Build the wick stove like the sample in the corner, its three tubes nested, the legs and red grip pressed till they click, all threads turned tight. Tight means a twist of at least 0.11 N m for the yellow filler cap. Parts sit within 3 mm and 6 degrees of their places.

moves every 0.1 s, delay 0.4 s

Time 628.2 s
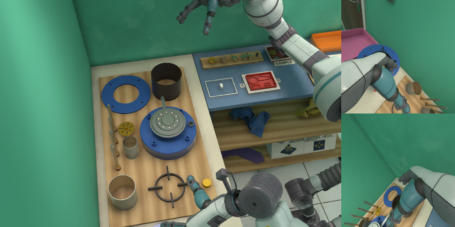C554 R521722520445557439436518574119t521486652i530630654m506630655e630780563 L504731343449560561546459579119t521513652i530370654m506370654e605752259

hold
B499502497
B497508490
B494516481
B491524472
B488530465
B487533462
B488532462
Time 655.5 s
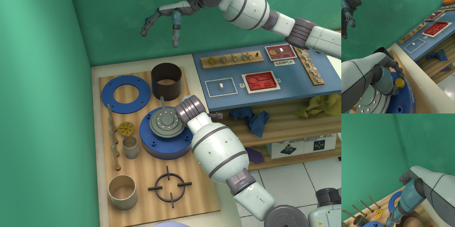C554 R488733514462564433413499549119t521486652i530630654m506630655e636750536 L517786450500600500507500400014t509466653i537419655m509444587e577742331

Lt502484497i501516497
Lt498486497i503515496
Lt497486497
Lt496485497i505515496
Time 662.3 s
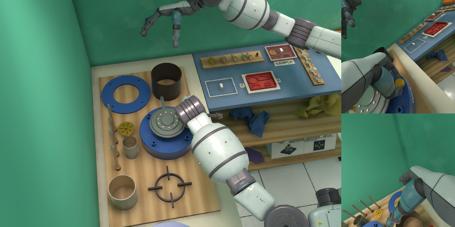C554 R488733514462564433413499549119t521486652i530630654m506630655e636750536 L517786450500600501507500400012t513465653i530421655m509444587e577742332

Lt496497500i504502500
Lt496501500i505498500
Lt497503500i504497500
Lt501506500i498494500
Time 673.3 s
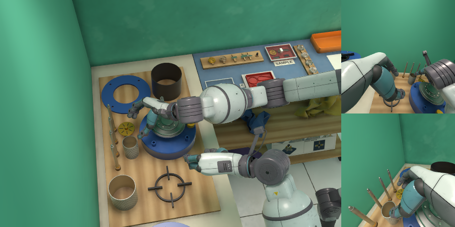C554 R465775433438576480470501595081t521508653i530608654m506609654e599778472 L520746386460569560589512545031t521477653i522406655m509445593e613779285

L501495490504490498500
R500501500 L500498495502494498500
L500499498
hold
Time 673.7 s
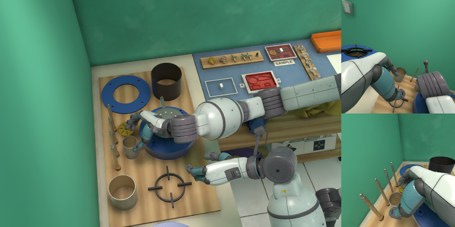C554 R463778429438576483473500596081t521508653i530608654m506609654e597778467 L520742379450565557577503564031t521477653i522406655m509445593e613782289

hold
R500501500t500501500i500499500
R498506500t500504500i500496500m500496500
R495512499500501500500t501510500i500493500m500497500
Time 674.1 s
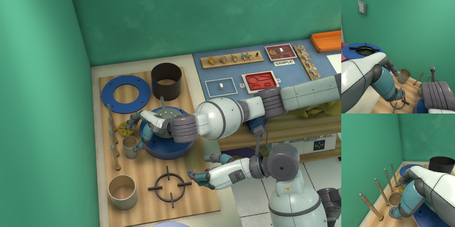C554 R463778429438576483473500596081t521508653i530608654m506609654e597778467 L520741376447564555572500569031t521477653i522406655m509445593e613783291

R494517499t500501500i500498500m500499500
R494518499t500502500i500498500m500499500
R495515499t499497500i500502500
R496512499t500499500
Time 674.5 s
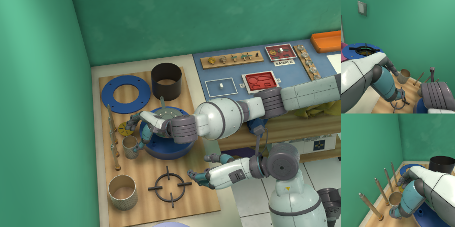C554 R462781429438576483474500597071t522513653i530603654m506606655e597779466 L520741377447565555572500569031t521477653i522406655m509445593e613783291

Rm500499500
R499503499
R500500500
hold
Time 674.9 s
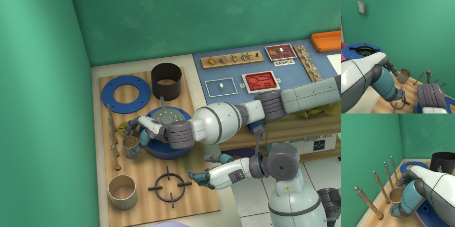C554 R460787429438577483474500597073t521512653i530605654m506605655e598780464 L520741377447565555572500569031t521477653i522406655m509445593e613783291

Rt500502500i500498500m500498500
R499502500t500505500i500494500m500495500
R498504500499500500500m500495500
Rt500505500i500495500m500495500e499498503
Rt500504500i500495500m500495500
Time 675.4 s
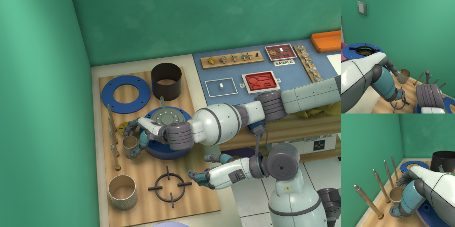C554 R460788429438576483474500597073t521512653i530605654m506605655e598780464 L520741377447565555572500569031t521477653i522406655m509445593e613783291

Rt500504500i500495500m500495500
Rt500504500i500495500m500495500
Rt500504500i500495500m500495500
Rt500499500i500496500m500495500
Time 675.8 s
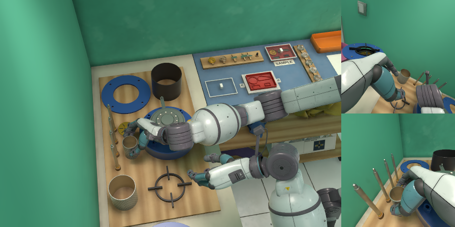C554 R460789429438576482474501597059t522518653i530597654m506598655e598780465 L520741377447565555572500569031t521477653i522406655m509445593e613783291

Rt500502500i500499500m500499500
Rt500508499i500497500m500499499
Rt501514498i500495499m500498499
Rt501514498i500494499m500497499
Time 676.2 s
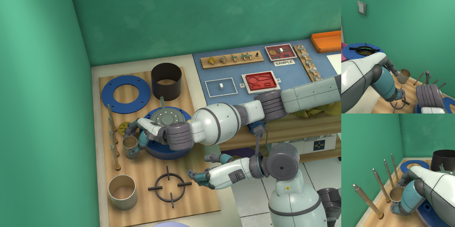C554 R460789429438576482474501597054t522519653i530593654m506593655e598780465 L520741377447565555572500569031t521477653i522406655m509445593e613783291

Rt501514499i500491499m500494499
hold
R500499500
R500493500500499500500t500513498
R499484501500498500500
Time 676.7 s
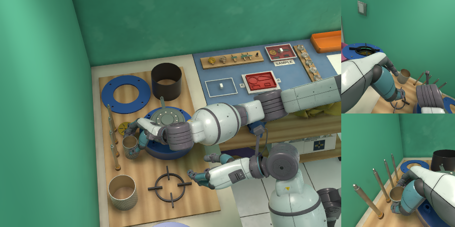C554 R460789429438576482474501597051t522521653i530593655m506594655e598780465 L520741377447565555572500569031t521477653i522406655m509445593e613783291

R498470502500495500500
R497458504500493500500
R496451505500491500500e489481515
R496450506501490500500e489479518
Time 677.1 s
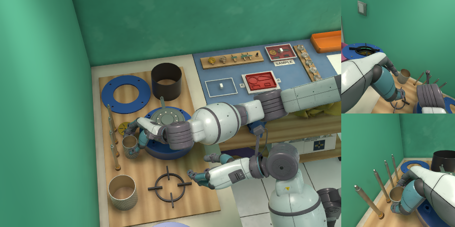C554 R459784429438576481472501596051t521521653i530592655m506593655e597779465 L520741377447565555572500569031t521477653i522406655m509445593e613783291

R500453507501489500500e492482518
R506460509500489500500e498487520 L500501500
R519473514500489500500e510497529
R532486521500490500500e522506538
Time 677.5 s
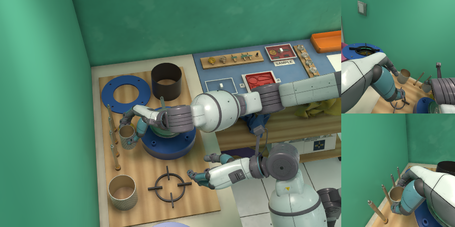C554 R458764430441576474459500591051t521521653i530592655m506593655e593772471 L520741377447565555572500569031t521477653i522406655m509445593e613782291

R541496523500490500500e531511543
R545497523499489500500e535510544
R547499521499489500500e538508543
R546499520500490500500e538506542
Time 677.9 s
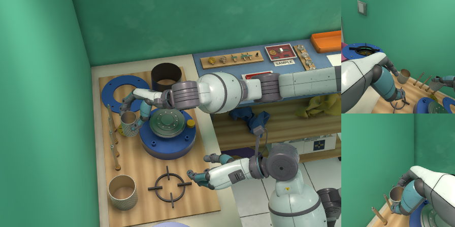C554 R468754436446577466446499584051t521521653i530592655m506593655e596770483 L520741377447565555572500569031t521477653i522406655m509445593e613783291

R541501518500491500500e535503537
R534504515500492499500
R521506509500495499500
R509508504500497499500t502514498
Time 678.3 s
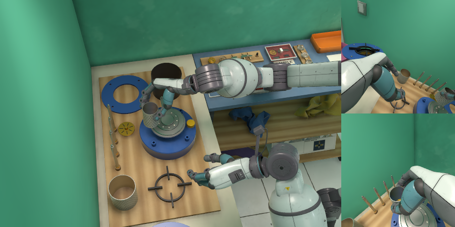C554 R485753444450576459435498576051t521521653i530592655m506593655e612773501 L520741377447565555572500569031t521477653i522406655m509445593e613783291

R502506501
hold
hold
R500500500
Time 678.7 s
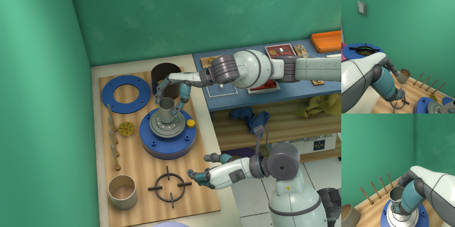C554 R496755447454576455429499570051t522521653i530592655m506593655e621774509 L520741377447565555572500569031t521477653i522406655m509445593e613783291

R500501500
R499503500
R499505500
R500505500500500501500
R500505500
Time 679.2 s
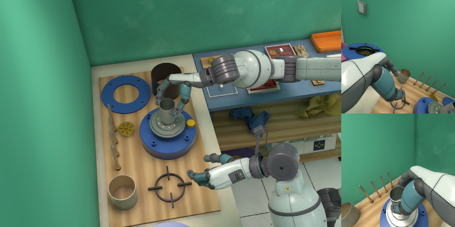C554 R496755448454577455429499570051t522521653i530592655m506593655e622774509 L520741377447565555572500569031t521477653i522406655m509445593e613783291

R500505500
R500506500
R500506500
R500505500
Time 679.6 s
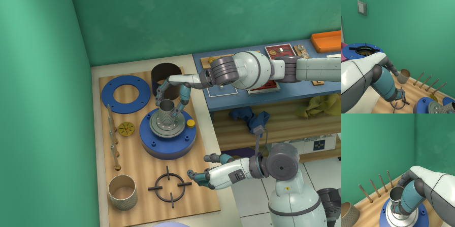C554 R495757448454576455429498570051t522521653i530592655m506593655e623776509 L520741377447565555572500569031t521477653i522406655m509445593e613783291

R500503500
R500500500
Rt499513498
hold
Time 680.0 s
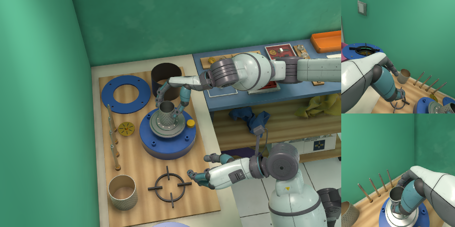C554 R495759448454576455429498570051t523521653i530593655m506593655e624776509 L520741377447565555572500569031t521477653i522406655m509445593e613783291

hold
hold
hold
Rt499510499i500493499m500496499
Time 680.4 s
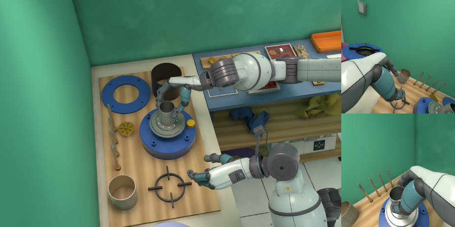C554 R495759448454576455429498570051t523521653i530593655m506593655e624776509 L520741377447565555572500569031t521477653i522406655m509445593e613783291

Rt500503500i500498500m500499500
R500500500500499500500t500499500i500501500m500501500
R500499500
R501494502t500499500i500501500m500501500
R503486503i500501500m500501500
R503477506499500500500t500497500i500503500m500503500
R501474509499500501500t500494500i500507500m500507500
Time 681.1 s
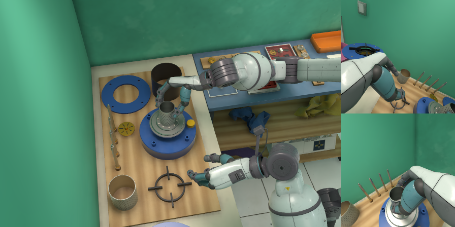C554 R495759448454576454428499569055t523519653i530594655m506595655e624776509 L520741377447565555572500569031t521477653i522406655m509445593e613783291

R496480509498500502500t499491500i500510500m500509500
R492489506497500502500i500509500m500509500
R494496503
hold
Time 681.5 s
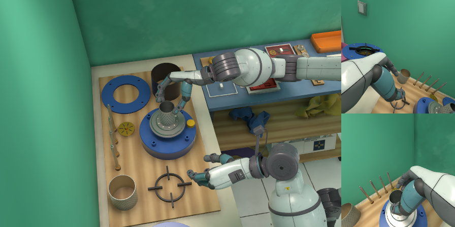C554 R496751450454575454428499570060t523517653i530597655m506598655e622773511 L520741377447565555572500569031t521477653i522406655m509445593e613783291

hold
R500500500
R498500500t500502500m500498500
R490500503498499502500t500506500i500496500m500494500
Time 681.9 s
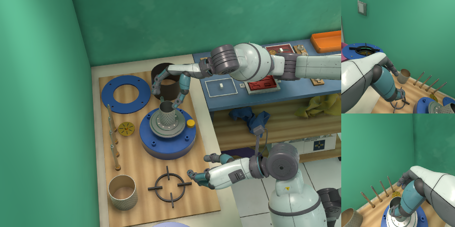C554 R494748452452573452428499569076t522510654i530606655m506606655e621773511 L520741377447565555572500569031t521477653i522406655m509445593e613783291

R479500506495498504500t500509500i500493500m500491500e499500498
R465500511492497506500t500511500i500490500m500489500e496502495
R453499514489496509500t500510500i500489500m500489500e492503489
R447502516487496510500t500509500i500489500m500489500e489505485
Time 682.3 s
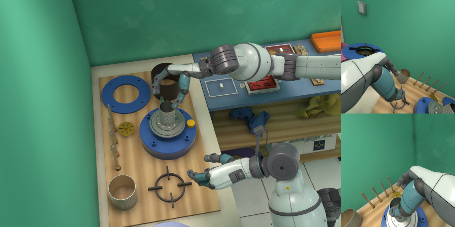C554 R493747452452572451428499569073t522511654i530605655m506604655e621773510 L520741377447565555572500569031t521477653i522406655m509445593e613783291

R446504516487496511500t500508500i500494500m500494500e487504483
R450516515487496511500t500502500i500494500m500496500e490507483
R455526513486496511500t500503500e492508482
R460537512487497511500t500501499i500496499m500498499e494508483
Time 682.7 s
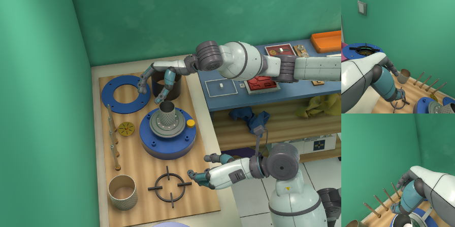C554 R474746457448559438424501565048t522523654i530593655m506591655e618773506 L520741377447565555572500569031t521477653i522406655m509445593e613782291

R464541511487497510500t500507499i500495499m500497499e492506484
R473536509490498508500t499501500i499500500m500500499e492503487
R481525506493499506500i500501500m500501500e493501490
R490511503e496500494
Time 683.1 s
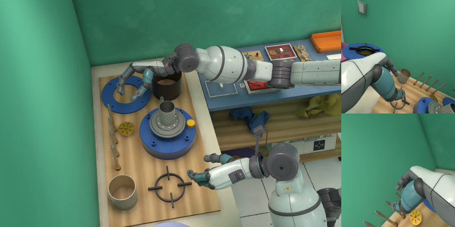C554 R453757463446536424419501558037t522528653i530586655m506586654e613775500 L520741377447565555572500569031t521477653i522406655m509445593e613782291

R497505501499501501500i500501500e499501497
hold
hold
R497502496t500503500i500499500m500499500
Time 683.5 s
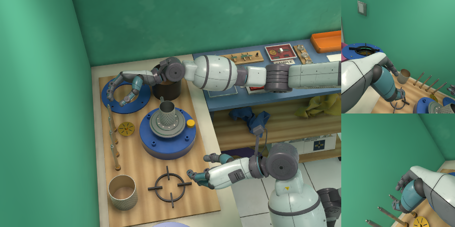C554 R446766465446525420417500556037t521529653i530586654m506587654e610775496 L520741377447565555572500569031t521477653i522406655m509445593e613783291

R493503491t500506500i500495500m500496500
R491504487
R491504487t500505500i500495500m500496500
R492503489t500504500i500495500m500496500
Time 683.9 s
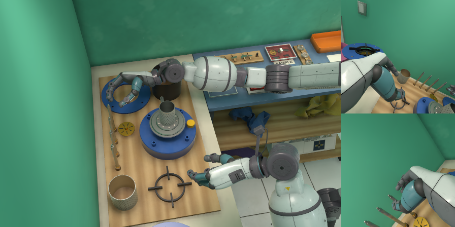C554 R446766464445525420418500557037t521529653i530586655m506587654e610776495 L520741377447565555572500569031t521477653i522406655m509445593e613783291

R494503491t500504500i500495500m500496500
R496502493t500505500i500495500m500496500
R497502496t500505500i500495500m500496500
Rt500505500i500495500m500496500
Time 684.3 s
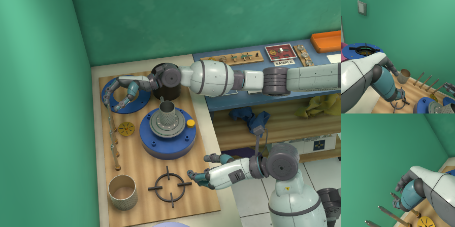C554 R442768459445525420418500557024t521536653i530580655m506582654e606775491 L520741377447565555572500569031t521477653i522406655m509445593e613783291

Rt500505500i500495500m500496500
R500500500t500505500i500495500m500496500
Rt500500499i500499500m500496501
Rt500500499m500496500
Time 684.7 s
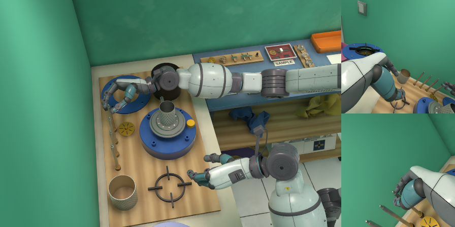C554 R440768457445525420418500557012t522542653i530573655m506576654e605775489 L520741377447565555572500569031t521477653i522406655m509445593e613783291

Rm500498500
Rt501510498i500493498m500499499
Rt501518495i500488496m500497498
Rt502523493i500485495m500495497
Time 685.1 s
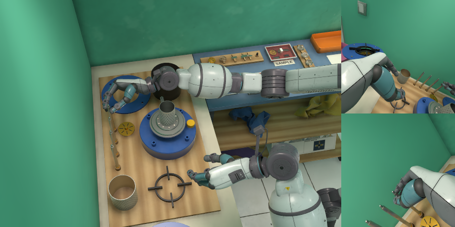C554 R440768457445525420418500557010t521542653i530572655m506572655e605775489 L520741377447565555572500569031t521477653i522406655m509445593e613783291

Rt502521493m500494497
R500499500
R500495500
R501488500
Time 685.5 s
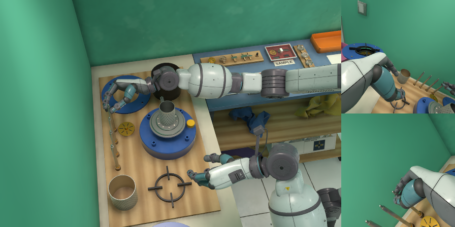C554 R440769457445525420418500557006t522545653i530571655m506572654e605775489 L520741377447565555572500569031t521477653i522406655m509445593e613783291

R505478497500498500500
R510468494499496500500
R517460490500494500500
R523456485500492500500
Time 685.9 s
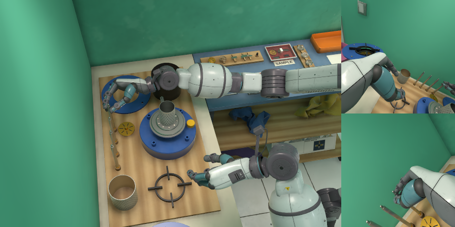C554 R441765457445525420418500557005t521546653i531570655m505572654e605775489 L520741377447565555572500569031t521477653i522406655m509445593e613783291

R527457483500491500500e506492519
R530461482500490500500e507492519
R535474478500490500500e512499516
R540488474499490500500e518506514
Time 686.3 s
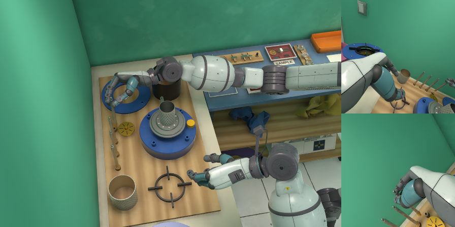C554 R447751453451525416414500550005t521546653i531570655m505572654e606773494 L520741377447565555572500569031t521477653i522406655m509445593e613783291

R544502472500490500500
R544507472500490501500
R541514474499491500500
R535517478499492500500
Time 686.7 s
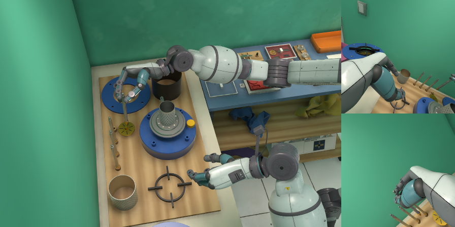C554 R462739443463525411408501539005t521546653i531570655m505572654e611772501 L520741377447565555572500569031t521477653i522406655m509445593e613783291

R522516486500494500500
R509512493
R502507497
hold
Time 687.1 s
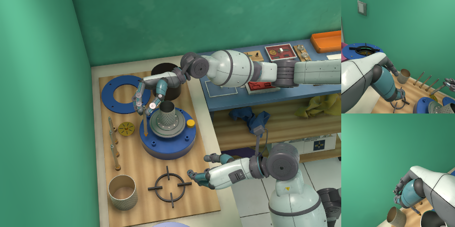C554 R480744432473525407404500528005t521546653i531570655m505572654e621778505 L520741377447565555572500569031t521477653i522406655m509445593e613783291

hold
hold
R501501500501499499500
R501503499503500499500
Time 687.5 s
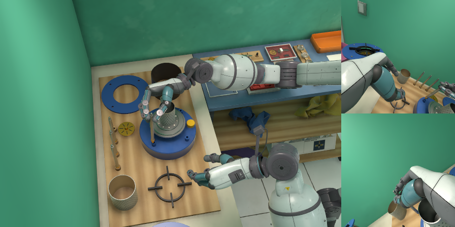C554 R482747430476525406403500525005t521546653i531570655m505572654e623779505 L520741377447565555572500569031t521477653i522406655m509445593e613783291

R500503498503500499500
R500504498
R500503500501500500500
R500503500
R500502500
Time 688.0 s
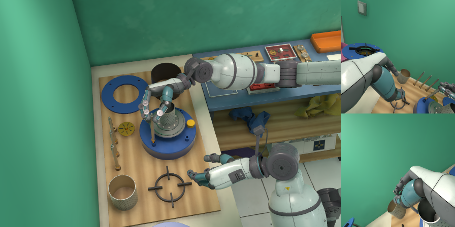C554 R483748430476528407403500525005t521546653i531570655m505572654e623779505 L520741377447565555572500569031t521477653i522406655m509445593e613783291

R500503500
R500503500
R500503500
R500503500
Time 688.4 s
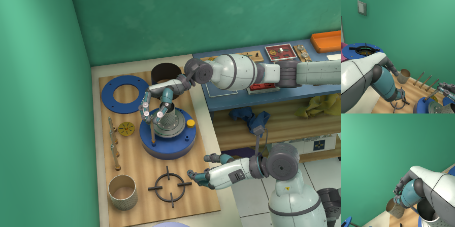C554 R482750429476529407403500525005t521546653i531570655m505572654e623779505 L520741377447565555572500569031t521477653i522406655m509445593e613783291

hold
hold
hold
R500503500t504528489i498480491m501490496
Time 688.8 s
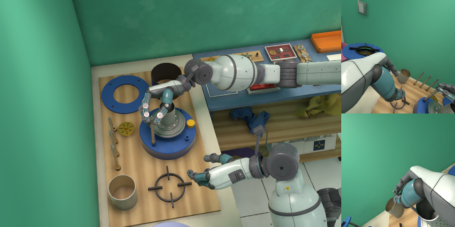C554 R482751429476529407403500525005t521546653i531570655m505572654e623779505 L520741377447565555572500569031t521477653i522406655m509445593e613783291

R501507500t505534485i498476489m501488495
R501509500t506535484
R500509500i499476489
R500511500
R499513500
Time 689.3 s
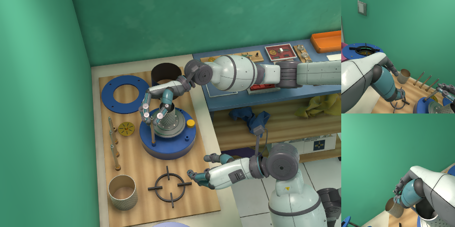C554 R483752429476529407403500525004t521546653i530569654m506572654e624780505 L520741377447565555572500569031t521477653i522406655m509445593e613783291

R499514499
Rt503535484
Rt502529486i501481491
hold
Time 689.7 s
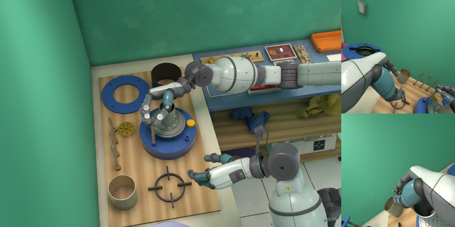C554 R483753430476528407403499525003t523547653i529569654m506572654e625780505 L521741377447565555572500569031t521477653i522406655m509445593e613783291

R501499501500500500500i502479490
Rt504529486
hold
Rm500494497
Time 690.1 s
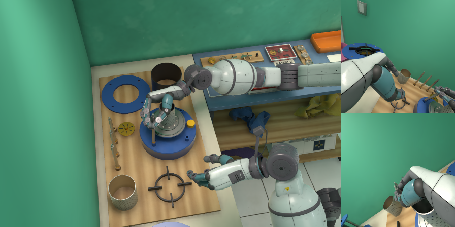C554 R482757429476528407403500525000t522553651i525566653m506566652e625781504 L520741376447565555572500569031t521477653i522406655m509445593e613783291

hold
R500500500500500500500
Rm501494497
R500500501t505527486i504479491
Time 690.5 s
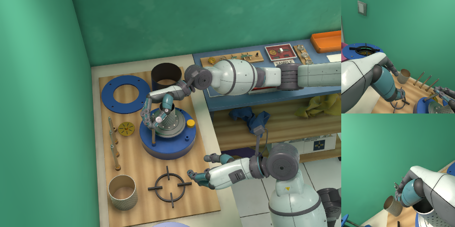C554 R482756428476528407403500525000t521553651i525566653m506566652e625781504 L520741377447565555572500569031t521477653i522406655m509445593e613783291

Ri504480491
Rt505526485
R500500503t504522487i503483492m500496498
R500501504t501503495i497497497m500504500
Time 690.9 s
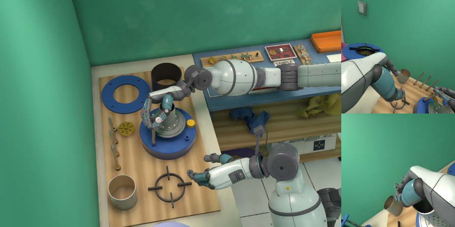C554 R482756428476528407403500525000t521554651i525567653m506565652e625782504 L520741377447565555572500569031t521477653i522406655m509445593e613783291

R500501505500500499500t499481503i497514502m499514503
R500501505500499499500t499473504i500522503m500516503
Rt500474504m500516502
R500500501500499500500t500483503i500510501m500509501
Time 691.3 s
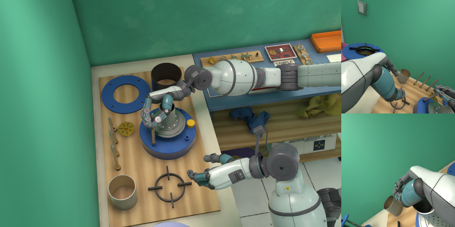C554 R483757428476528407403500525000t521556648i532565653m506565651e625782504 L520741376447565555572500569031t521477653i522406655m509445593e613783291

R500500500500499500500t500494501m500503500
Rt500501501i499499500m500499500
R500499503t500504500i499498500
R502496509t500504500
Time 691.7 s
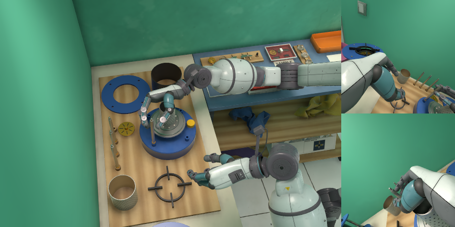C554 R483757430477528407403500524032t521531652i532586656m506582654e625781504 L520741377447565555572500569031t521477653i522406655m509445593e613783291

R505492520501501500500i499499499
R507486532502503499500t500502500i500499499
R506479541503504499500
R504474546505504498500
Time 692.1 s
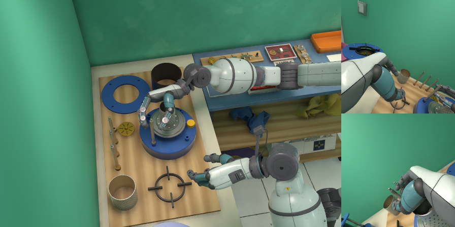C554 R483756431478528407403500523033t521530653i530584656m506583654e625780505 L520741377447565555572500569031t521477653i522406655m509445593e613783291

R503473547507505497500t501501501i500499500
R502472548508505497500
R502477549508505497500
R502485552508505497500
